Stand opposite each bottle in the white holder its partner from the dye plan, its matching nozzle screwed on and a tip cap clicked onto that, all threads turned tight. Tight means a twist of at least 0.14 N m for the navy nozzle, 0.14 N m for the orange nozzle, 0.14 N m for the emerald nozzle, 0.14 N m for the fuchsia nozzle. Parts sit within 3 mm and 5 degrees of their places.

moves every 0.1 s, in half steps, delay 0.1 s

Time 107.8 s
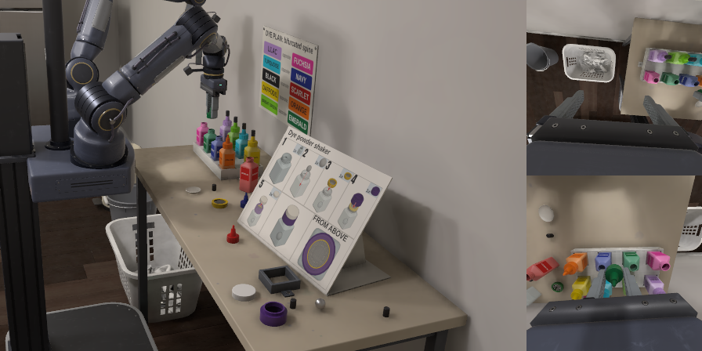C521 R463639764500600499436500577031e457561688 L440608827500600500539500408110e375536786

R497528536502466500500
R500524508
hold
hold
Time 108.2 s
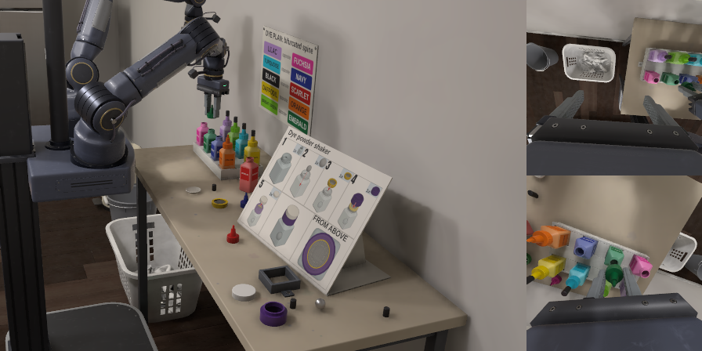C521 R463643769500600500425500567031e457565693 L440608827500600500539500408110e375536786

hold
hold
hold
R499498496
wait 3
R499514496
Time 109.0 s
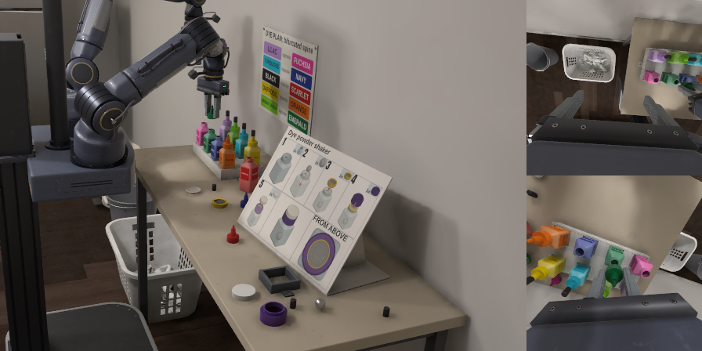C521 R463643769500600500426500567031e457565693 L440608827500600500539500408110e375536786

R499530496
R498536498
R498530498500498498500
R499526496
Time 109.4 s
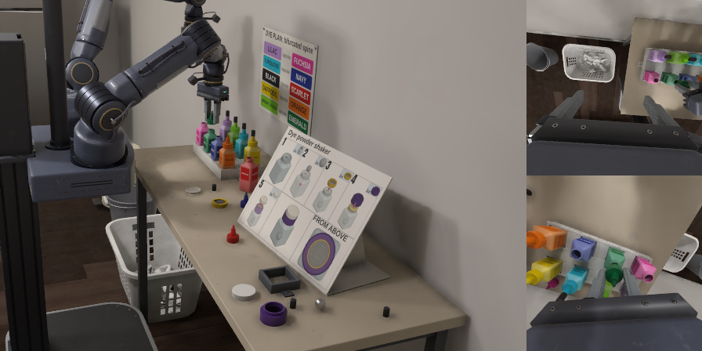C521 R463651769500600500425500566031e458568694 L440608827500600500539500408110e375536786

R499520496
R498518498
R498516498
hold
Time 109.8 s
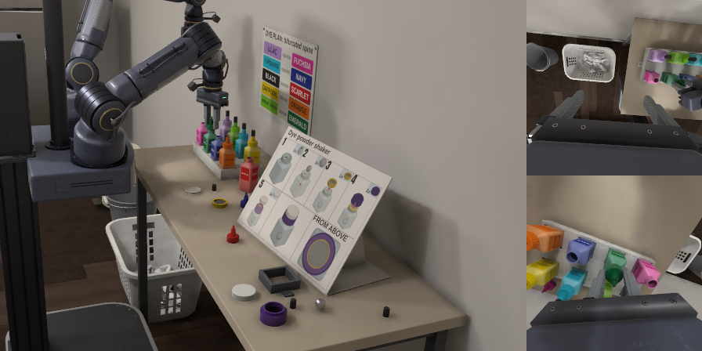C521 R463654769500600500425500566031e459569695 L440608827500600500539500408110e375536786

hold
R498498498
hold
R498500498
R498504498
R498510498500508500500
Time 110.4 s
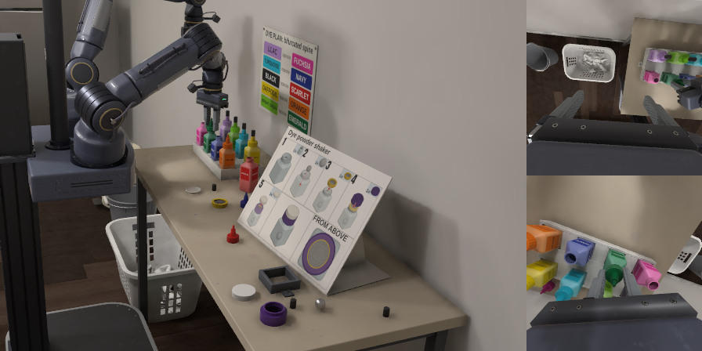C521 R463655769500600500425500566031e459569695 L440608827500600500539500408110e375536786

R498508498500546500500
R498504498500586500500
R499502496500608500500
R499502496500614500500
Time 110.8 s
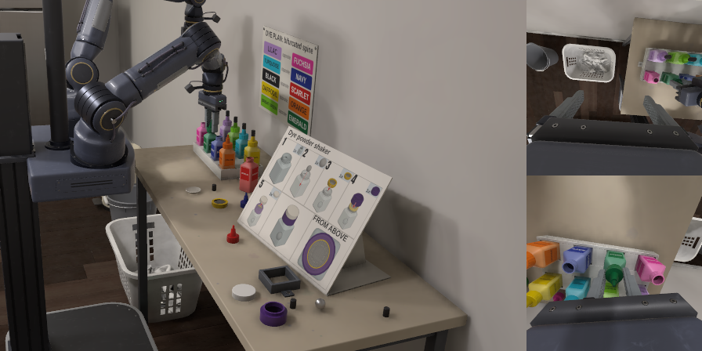C521 R463656769500600500467500594031e456567696 L440608827500600500539500408110e375536786

R498502498500614500500
R498502498500614500500
R498502498500614500500e483490513
R498502498500612500500
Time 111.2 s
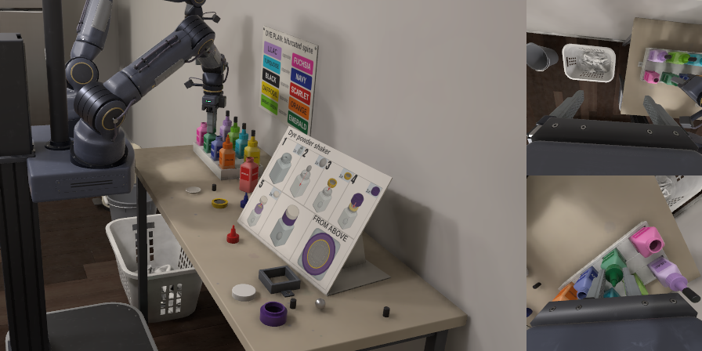C521 R463656769500600500545500589031e452564699 L440608827500600500539500408110e375536786

R498502498500612500500
R498502498500614500500
R498502498500616500500
R498502498500616500500
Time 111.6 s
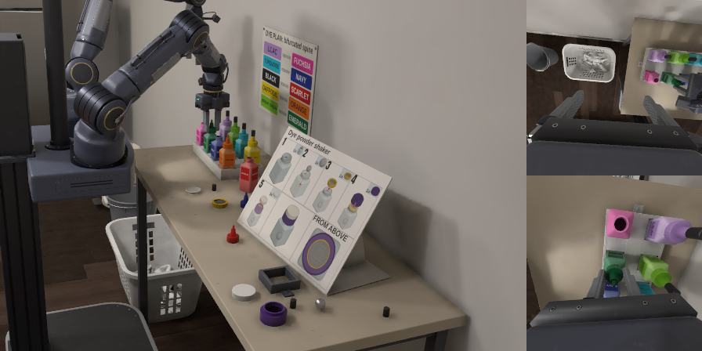C521 R463656769500600500596500530031e447560701 L440608827500600500539500408110e375536786

R498502498500614500500
R499502496500614500500
R498502498500612500500
R498502498498614500500
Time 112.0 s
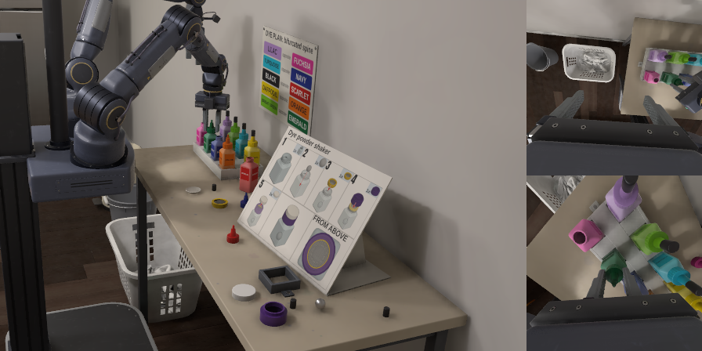C521 R463656769500600500587501451031e441558704 L440608827500600500539500408110e375536786

R498502498498614500500
R499502496500612500500
R499502496500614500500
R499502496500616500500
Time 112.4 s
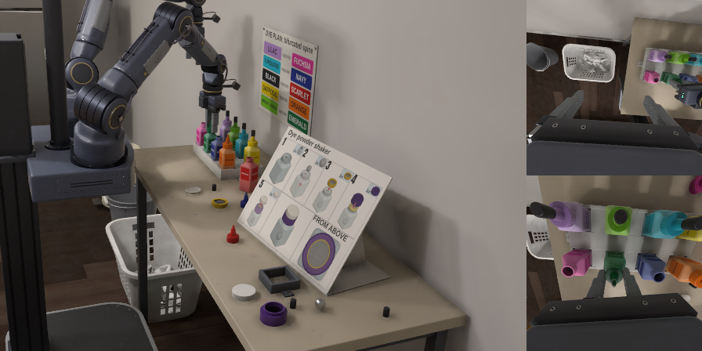C521 R463656769500600501526501403031e435556708 L440608827500600500539500408110e375536786

R498502498498616500500
R499502496500616500500
R499502496500614500500
R499502496500616500500
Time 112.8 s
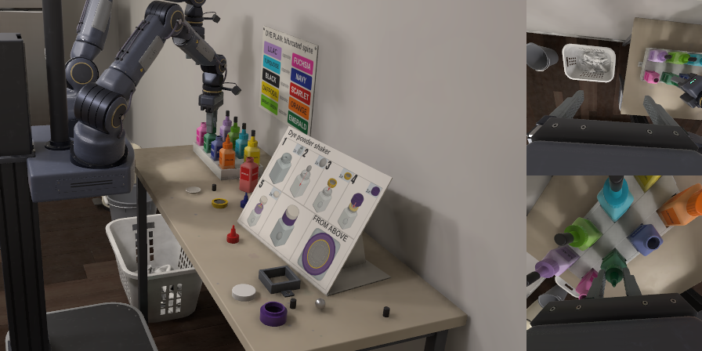C521 R463656769500600501447501415031e428555712 L440608827500600500539500408110e375536786

R499502496498614500500
R499502496498614500500
R499502496500614500500
R499502496500606500510
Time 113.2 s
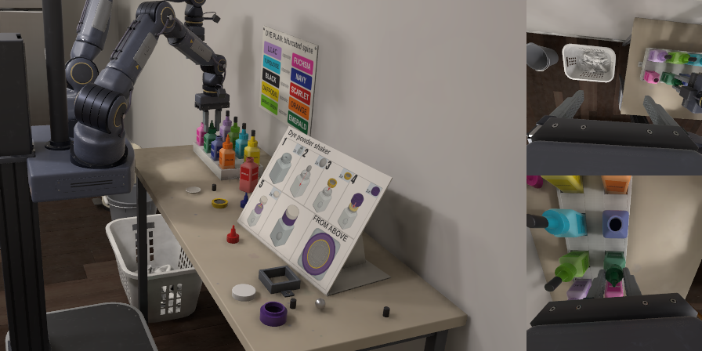C521 R463656769500600500405500469031e421557716 L440608827500600500539500408110e375536786

R499502496500570500500
hold
R499502496498506500500
hold
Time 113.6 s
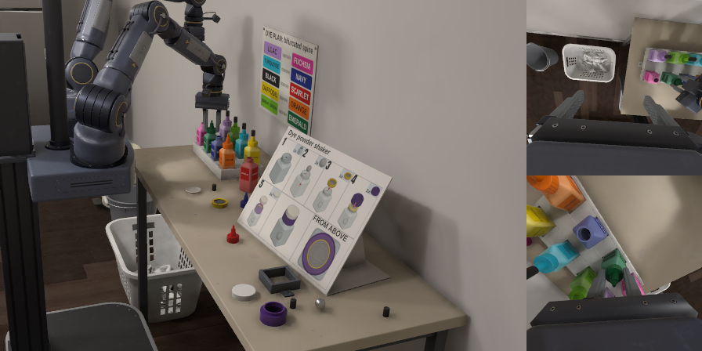C521 R463657769500600500401500510041e418558718 L440608827500600500539500408110e375536786

hold
R498498498500492500500
R498496498500456500500
R498496498502416500500
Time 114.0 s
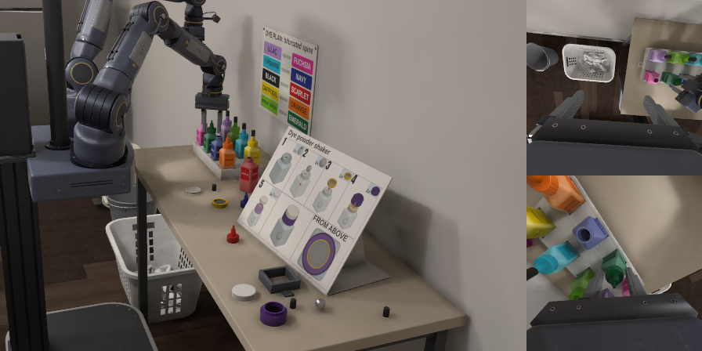C521 R463657769500600500400500505041e419557718 L440608827500600500539500408110e375536786

R498496498502394500500
R498498498500390500500
R498498498500390500500
R498498498500390500500
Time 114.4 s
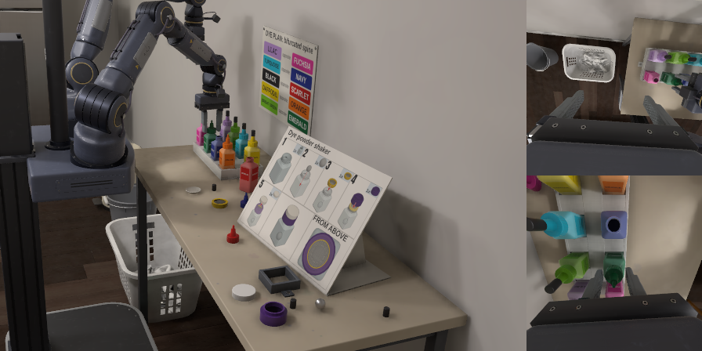C521 R463657769500600500430500429041e426556714 L440608827500600500539500408110e375536786

R501498496500392500500
R498500498500392500500
R498498498500390500500
R498498498500388500500
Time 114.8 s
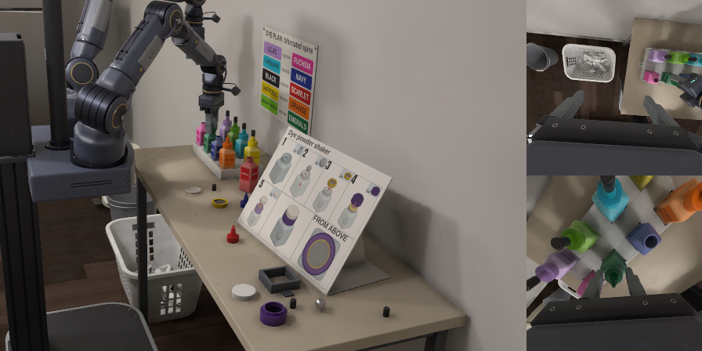C521 R463657769500600500490500401041e432556710 L440608827500600500539500408110e375536786

R498498498500388502500
R498498498500390502500
R498498498500390500500
R498498498500392500500
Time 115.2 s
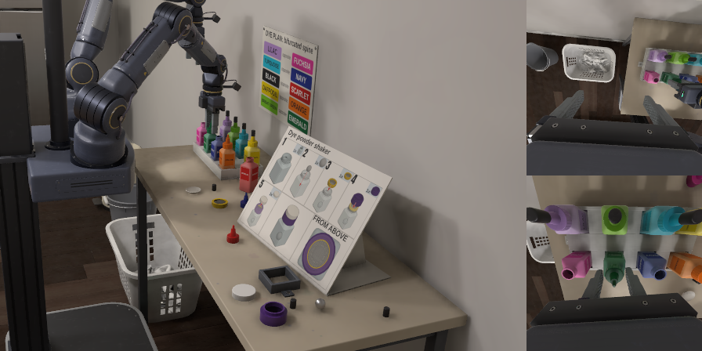C521 R463656769500600500571500430041e439557706 L440608827500600500539500408110e375536786

R499500496500390500500
R499500496500388500500
R498500498500390500500
R498498498500390500500
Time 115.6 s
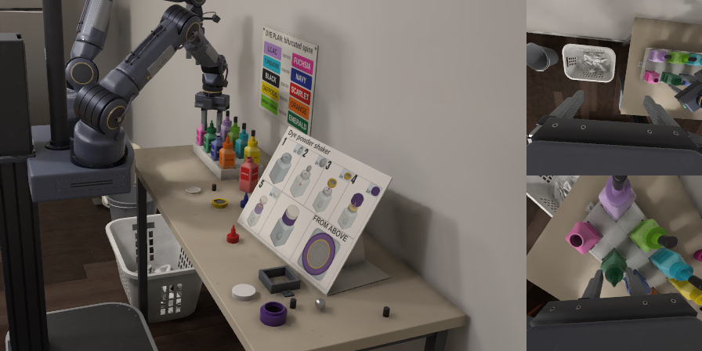C521 R463657769500600500600500501041e445559703 L440608827500600500539500408110e375536786

R500498498500390500500
R500498498500390500500
R498500498500392500500
R498498498500396502460
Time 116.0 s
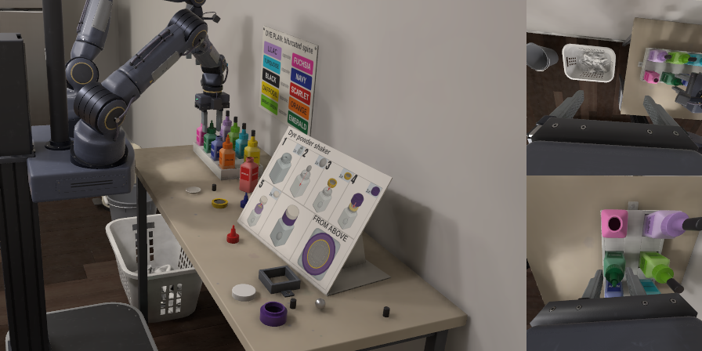C521 R463656769500600499577500564041e450562700 L440608827500600500539500408110e375536786

R498498498500434502500
R498498498502474500500
hold
R498500498500508500500
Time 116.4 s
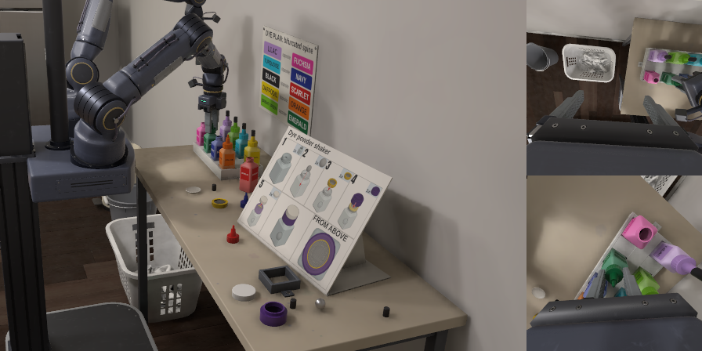C521 R463656769500600500546500589031e452564699 L440608827500600500539500408110e375536786

R498500498500544500500
R498500498500584500500
R498500498500606500500
R498500498500610498500
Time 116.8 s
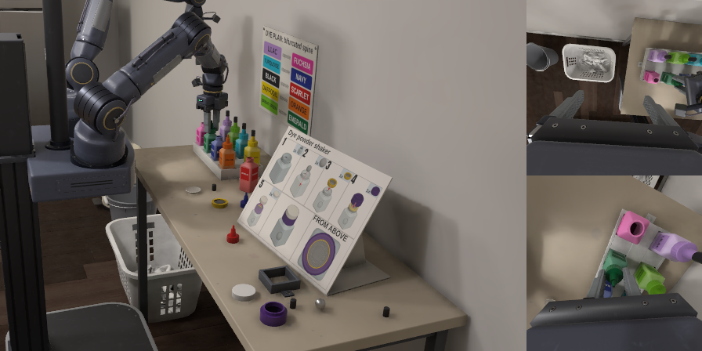C521 R463657769499600499582501557030e449562701 L440608827500600500539500408110e375536786

R498500498500612498500
R501500496500612498500
R501500496500610500500
R501500496500608500500e479494514
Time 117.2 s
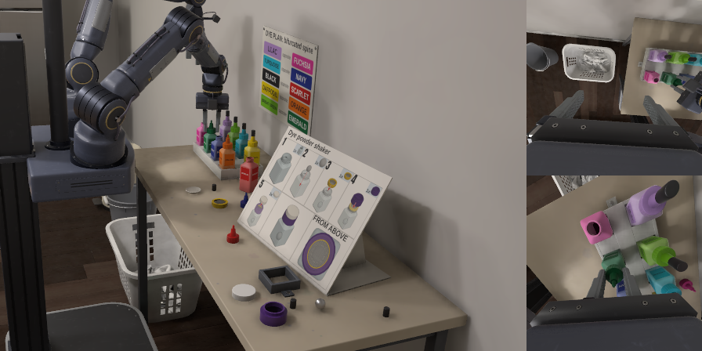C521 R463657769499600500598501481030e443559703 L440608827500600500539500408110e375536786

R500500498498610498500
R498500498498612498500
R499500496498608498500
R499502496498608500500
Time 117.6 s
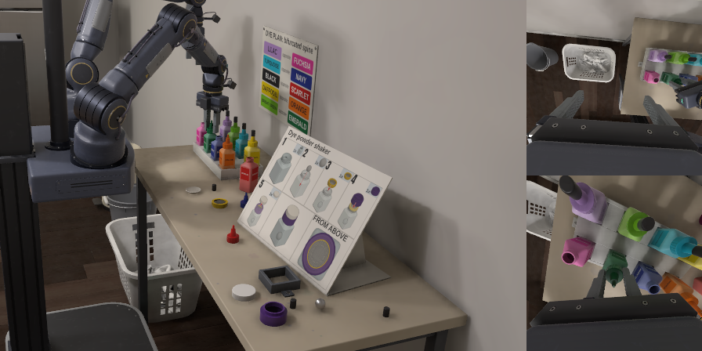C521 R463657769499600501564501423030e437557707 L440608827500600500539500408110e375537786

R499502496498610500500
R499502496498610500500
R499502496498608500500
R499502496498610500500
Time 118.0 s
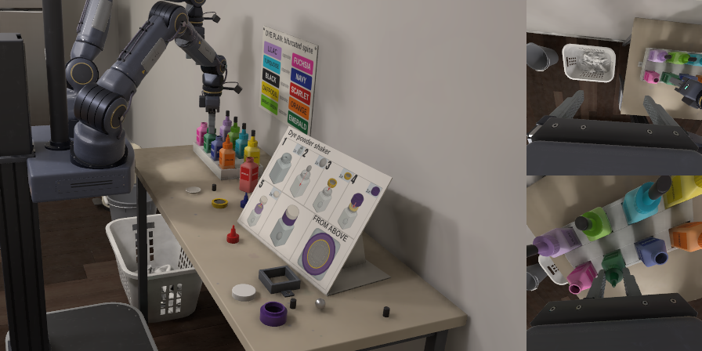C521 R463657769500600501491501400030e431556710 L440608827500600500539500408110e375537786

R499502496498612500500
R499502496498610500500
R497502495498610500500
R497502495498612500500
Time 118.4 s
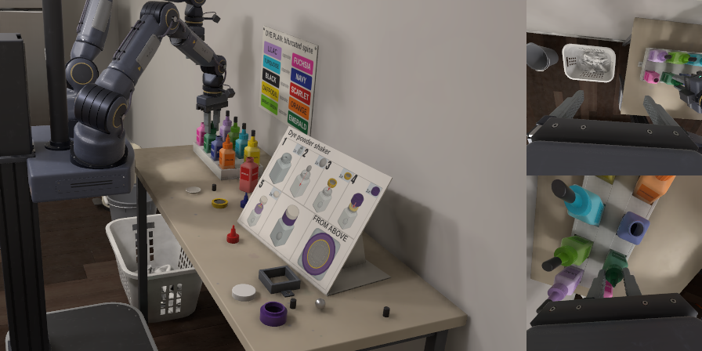C521 R463657769501600501417501444030e424556715 L440608827500600500539500408110e375537786

R497502495500612502500
R497502495500602502500
R499502496500570500500
hold
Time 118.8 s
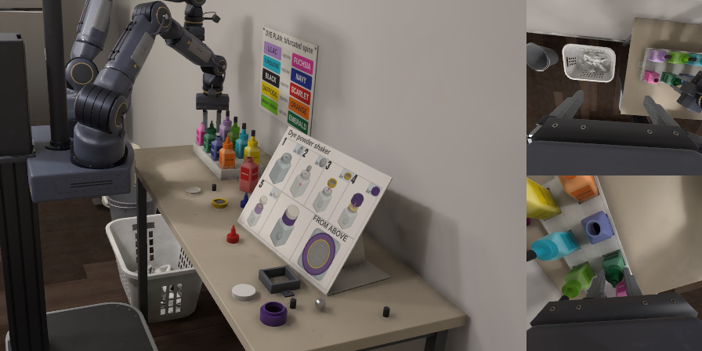C521 R463657769500600500400500506031e418558718 L440608827500600500539500408110e375537786

R498500498500510500500
R498500498500504500500
R498500498500504500518
hold
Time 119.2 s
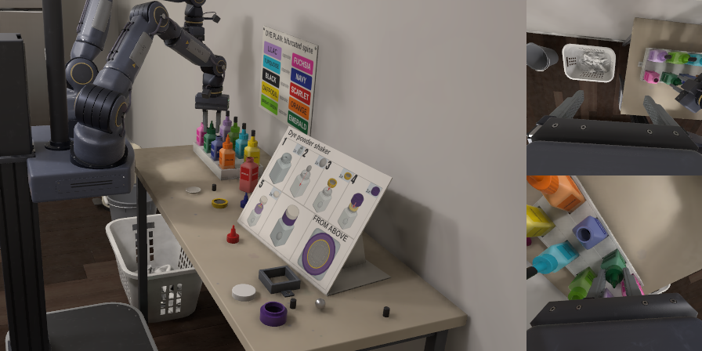C521 R463657769500600500400500509031e418558718 L440608827500600500539500408110e375537786

hold
hold
hold
hold
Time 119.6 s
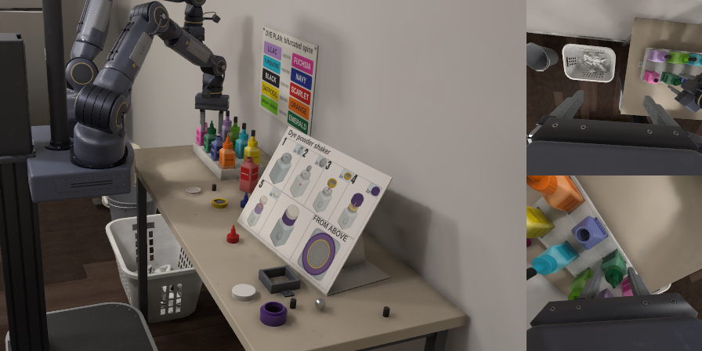C521 R463657769500600500401500510049e418558718 L440608827500600500539500408110e375537786

hold
hold
R498472498
R501442494500498500500
R507416477500494500500
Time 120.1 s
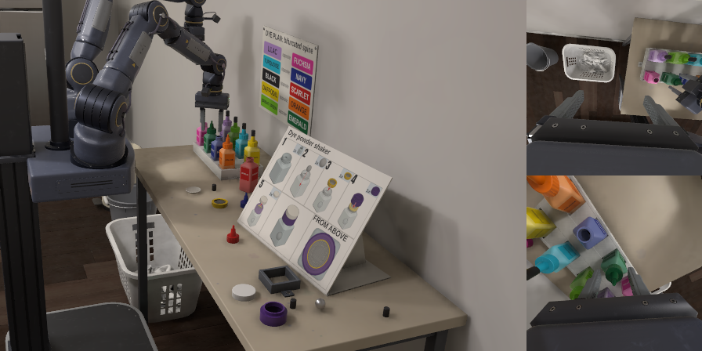C521 R463652769500600500400500510049e417555717 L440608827500600500539500408110e375537786

R516410452500490500500
R527422420500484500500
R537448393500478500500
R543462380500474500500
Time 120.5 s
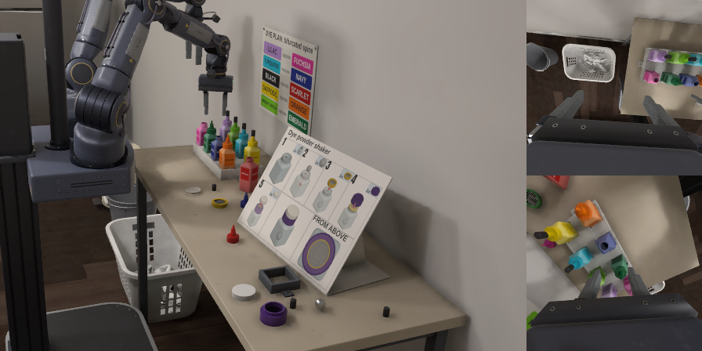C521 R468637754500600500400500499049e418544704 L440608827500600500539500408110e375537786

R544466378500474500500
R542466380500474500500
R542466376498474500500
R542466380498474500500
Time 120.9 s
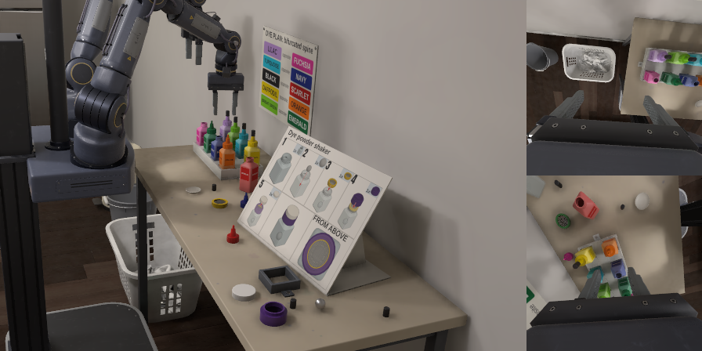C521 R479629726501600500403501478049e422536686 L440608827500600500539500408110e375537786

R544466376500474500500
R544468378500474502500
R544468378498474500500
R544466380498474500500
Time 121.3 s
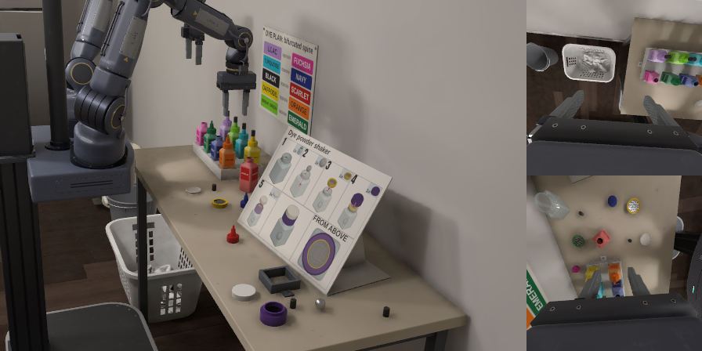C521 R488623702500600500408500460049e424532670 L441608827500600500539500408110e375537786

R541466382500474500500
R544466378500474500500
R542468380500474500500
R541466382498474500500
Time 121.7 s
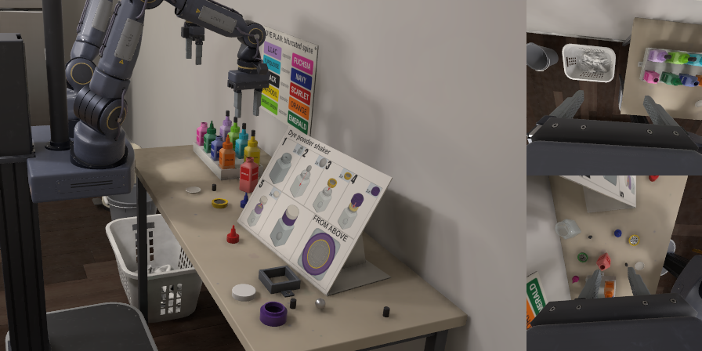C521 R496617680500600501416500445049e426531657 L441608827500600500539500408110e375537786

R542466380498474500500
R540468388500474500500
R536472397500476500500
R529478418500482500500
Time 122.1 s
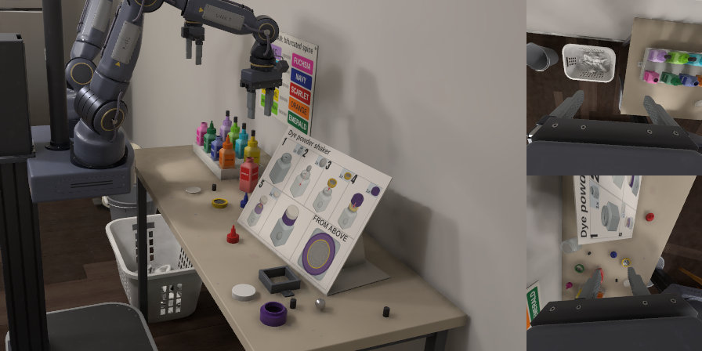C521 R505610657500600501427500431049e429532650 L441608827500600500539500408110e375537786

R521484441498486500500
R508490471
R500496490
hold
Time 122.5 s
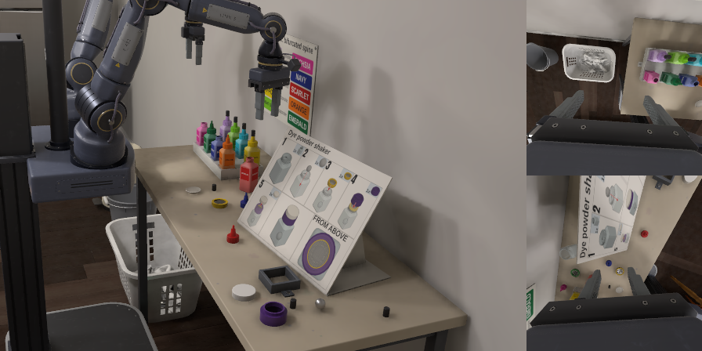C521 R508608649500600500432500427049e431533648 L441608827500600500539500408110e375537786

R498500500
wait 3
R498498502
hold
hold
R498500500
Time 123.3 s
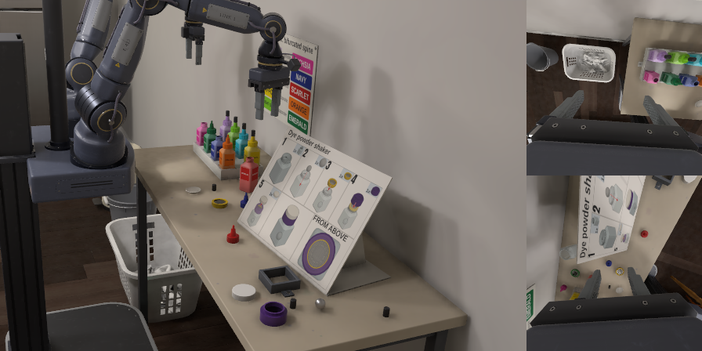C521 R508608649500600500432500427049e431533649 L441608827500600500539500408110e375537786

hold
B500496500
B500484500
B500467500
B500454500
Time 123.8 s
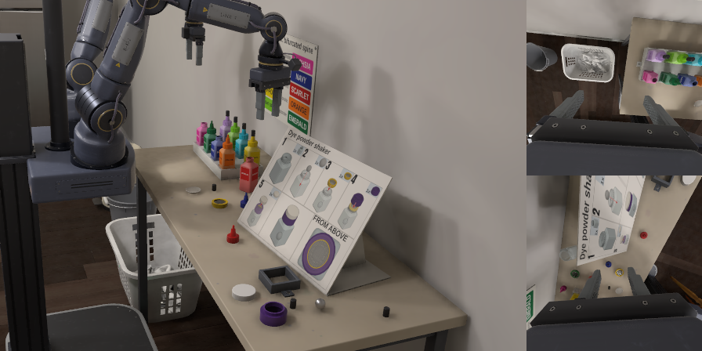C521 R511608642500600499432500427049e433533643 L444608820500600500539500408110e377537780

B500448499
B500452499
B500464500
B500480500
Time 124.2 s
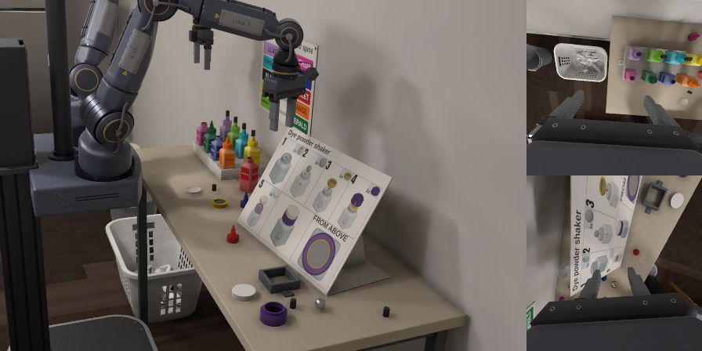C521 R518609623500600500432500427049e441533625 L452607801500600501539501408110e385537762

hold
hold
hold
hold
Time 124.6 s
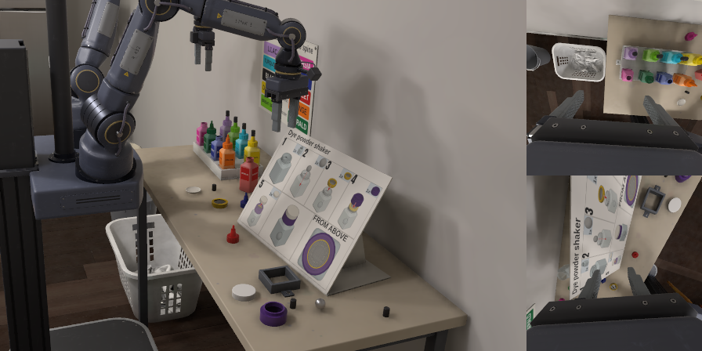C521 R518608624500600500432500427049e441533623 L451608802500600500539500408110e385537761

hold
hold
hold
L501500496500500500460
L518512483500498498460
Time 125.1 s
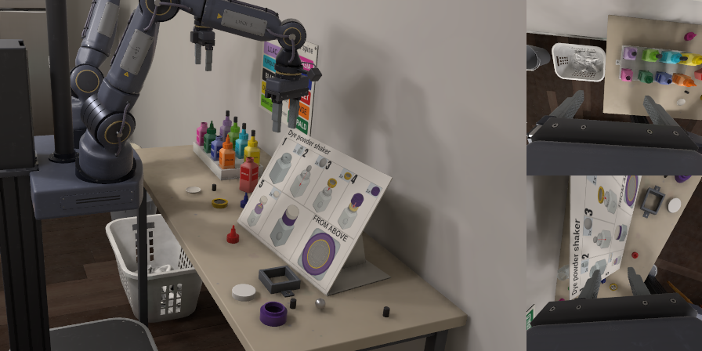C521 R518608624500600500432500427049e441533623 L452608802500600500539500408110e386537761

L542526466501496496460
L569542445501492494500
L586550430503490495500
L596558422504490493460
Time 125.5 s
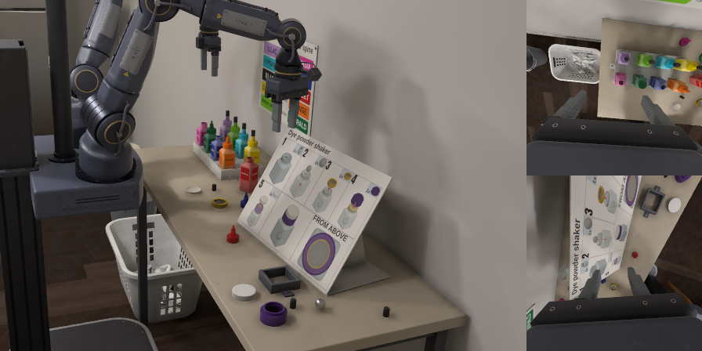C521 R518608624500600500432500427049e441533623 L465616791503600501544500410080e393538760

L596558422504490493472
L594558421504490493500
L598558420504490491500
L598558422504490491500
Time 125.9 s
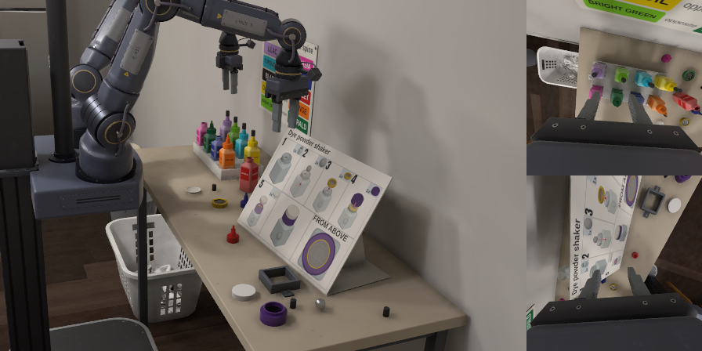C521 R518608624500600500432500427049e441533623 L485628775508600504550500413052e409544755

L595558426504490493500
L595560424506488493500
L598560422506488493500
L595560424504490491500
